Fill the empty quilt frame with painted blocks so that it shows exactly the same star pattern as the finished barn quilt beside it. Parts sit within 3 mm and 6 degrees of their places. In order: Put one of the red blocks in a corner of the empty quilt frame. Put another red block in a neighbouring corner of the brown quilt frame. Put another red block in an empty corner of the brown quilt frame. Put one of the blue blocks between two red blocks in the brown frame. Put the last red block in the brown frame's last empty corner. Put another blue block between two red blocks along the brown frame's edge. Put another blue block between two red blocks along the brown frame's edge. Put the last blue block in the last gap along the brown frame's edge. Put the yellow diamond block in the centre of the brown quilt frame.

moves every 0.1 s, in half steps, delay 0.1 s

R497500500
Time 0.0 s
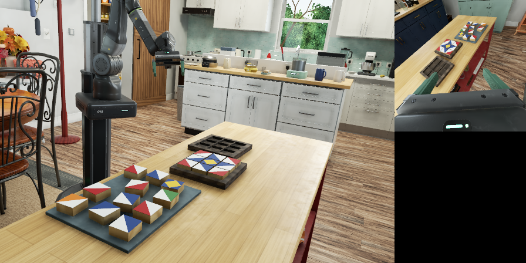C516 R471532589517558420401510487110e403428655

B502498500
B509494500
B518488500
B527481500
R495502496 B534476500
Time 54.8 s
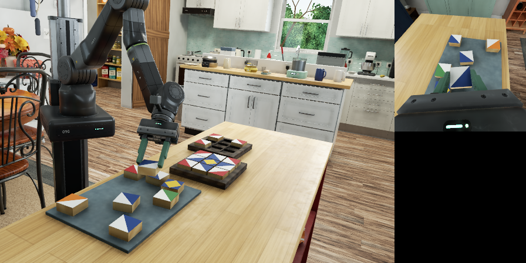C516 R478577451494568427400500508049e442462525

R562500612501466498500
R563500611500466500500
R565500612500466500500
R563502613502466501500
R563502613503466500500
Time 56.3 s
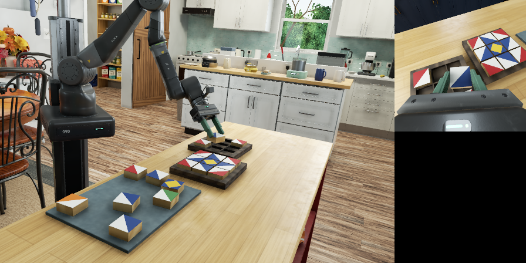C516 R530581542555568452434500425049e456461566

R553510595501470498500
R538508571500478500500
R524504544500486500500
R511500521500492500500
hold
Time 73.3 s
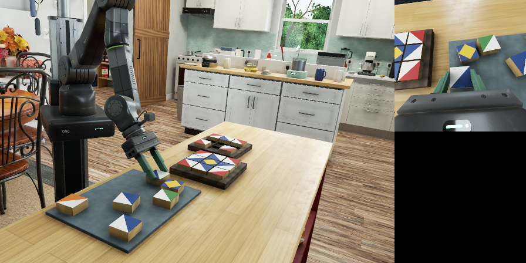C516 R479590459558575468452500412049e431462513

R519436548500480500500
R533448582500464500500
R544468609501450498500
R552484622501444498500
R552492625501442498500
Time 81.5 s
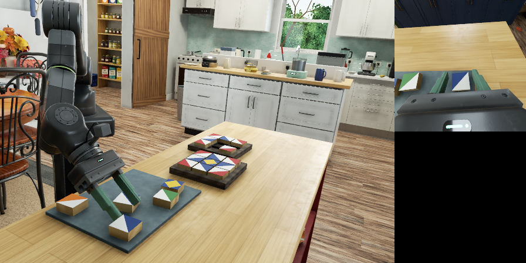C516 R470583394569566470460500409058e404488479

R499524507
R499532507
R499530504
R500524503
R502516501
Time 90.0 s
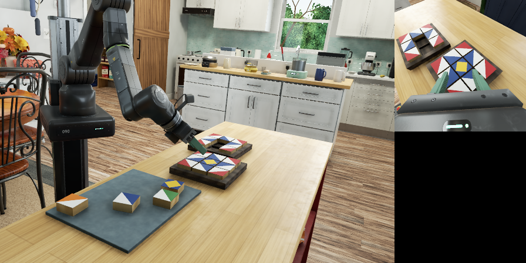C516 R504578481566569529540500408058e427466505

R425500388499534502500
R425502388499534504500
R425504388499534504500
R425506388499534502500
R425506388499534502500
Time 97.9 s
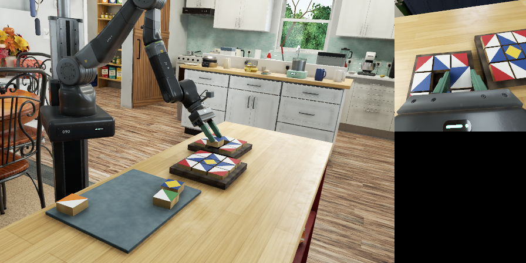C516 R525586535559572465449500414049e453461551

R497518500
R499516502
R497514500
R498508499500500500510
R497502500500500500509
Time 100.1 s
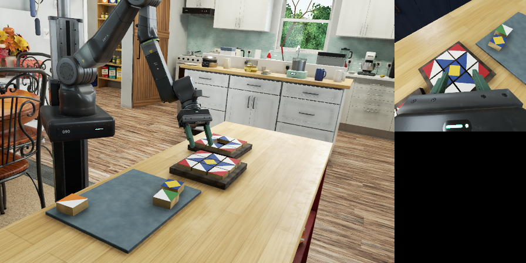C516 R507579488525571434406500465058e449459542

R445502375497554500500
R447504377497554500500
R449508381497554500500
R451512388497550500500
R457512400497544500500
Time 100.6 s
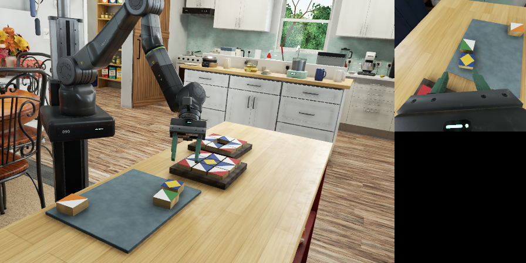C516 R494581456491571430401500512058e452469530

R467510426497534500500
R479506453497522500500
R489502479
R495500493500504500500
hold
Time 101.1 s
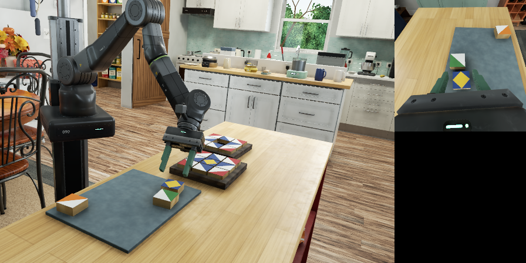C516 R489582445479570432404500530058e453475524

hold
hold
hold
R497510500
R496522499
R497528498
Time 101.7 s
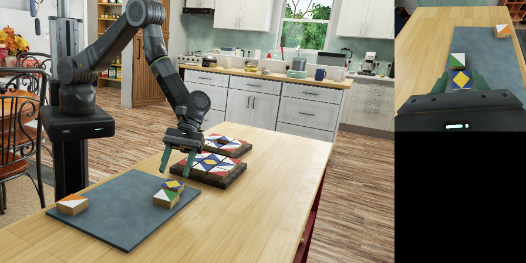C516 R489585445478570432405500530058e454477523

R498524499
R497520500
R497516500
R497508500
R499504502
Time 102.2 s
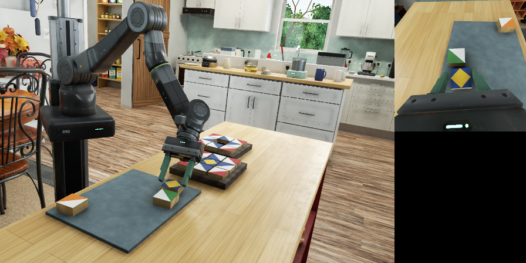C516 R489590444479570432405500530058e456481522

hold
R497500500500500500480
R497498500
hold
hold
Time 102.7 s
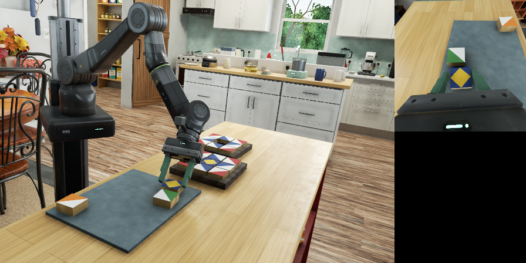C516 R489591444479570432405500530049e456481522

hold
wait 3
R497480500
R499460504
R507442526498492499500
R519436553500480500500
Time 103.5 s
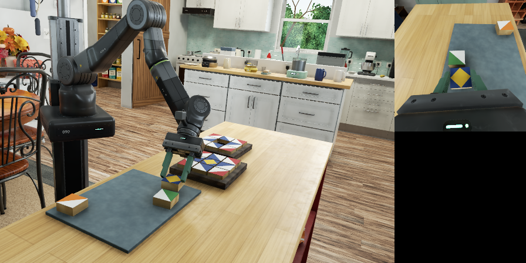C516 R490584446480570431404500528049e454476525

R534448586500468500500
R544470609500458500500
R550486621500454500500
R552492622500454500500
R550496624501452498500
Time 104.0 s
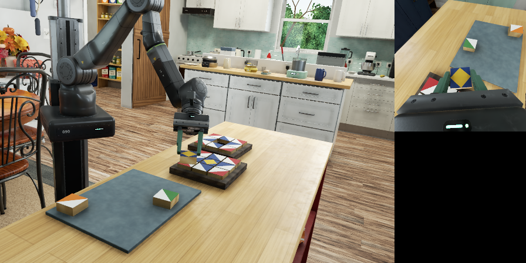C516 R502576474506569428400500492049e451462540

R552500625503452500500
R551502626503452500500
R552506628500452500500
R551508626500452500500
R552510628501452498500
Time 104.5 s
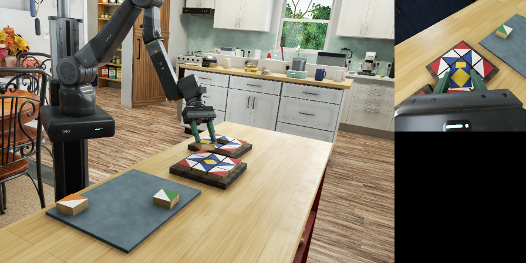C516 R517577511538569439416499446049e451458553

R552510628501450498500
R551514626503450500500
R548516620503454500500
R546516607501460498500
R533514582500468500500
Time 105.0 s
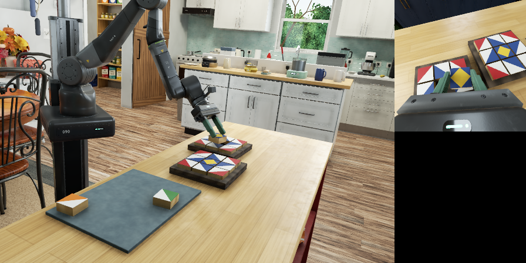C516 R529581540558570457441500419049e454459561

R520510552500478500500
R510504523
hold
R500498500
hold
R497500500
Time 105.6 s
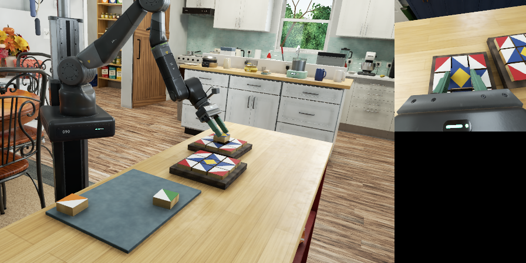C516 R532582547561570463449500414049e455460562

R497508500
R500516500
R500518500
R497518500
R497514500
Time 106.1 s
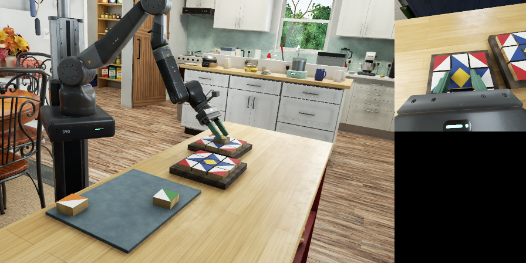C516 R532586547561570463449500414049e458463562

R498510499
R498506499
R497504500500500500510
R497502500500500500509
hold
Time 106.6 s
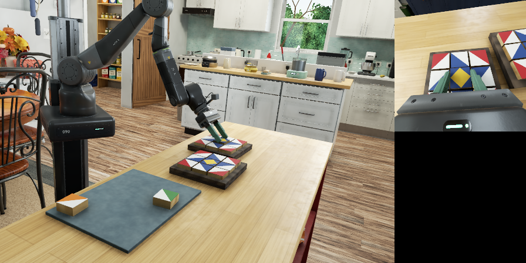C516 R532589547561570463449500414056e459465561

hold
hold
hold
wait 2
R497484500500500500540
R496466502500500500540
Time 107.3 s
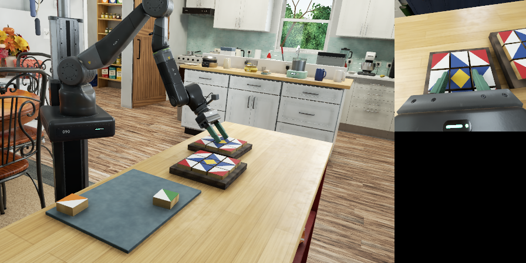C516 R532588547561570463449500414058e458464561

R487440507500500500540
R473420515500500500540
R453408527500500500540
R435410538500500500523
R429422541
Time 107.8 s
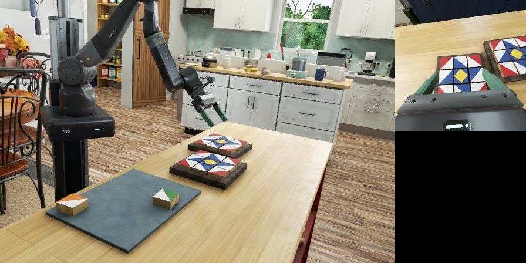C516 R521565553561570464449500414110e442448567

R433438539
R449460529
R465476518
R483490509
hold
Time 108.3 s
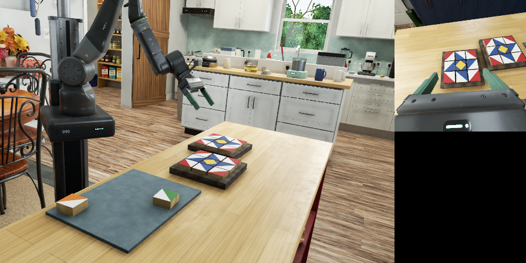C516 R512558559561570463449500414110e429439573

R498500499
hold
hold
hold
hold
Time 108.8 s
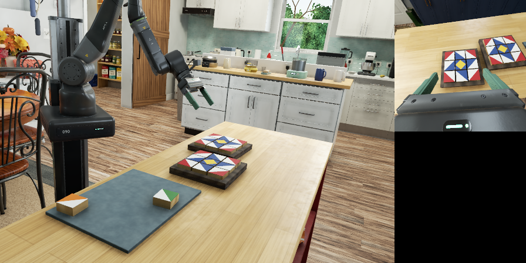C516 R512558559561570463449500414110e429439573

hold
hold
hold
hold
hold
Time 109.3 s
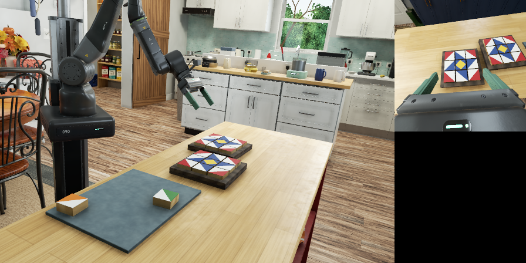C516 R512558559561570463449500414110e429439573

done
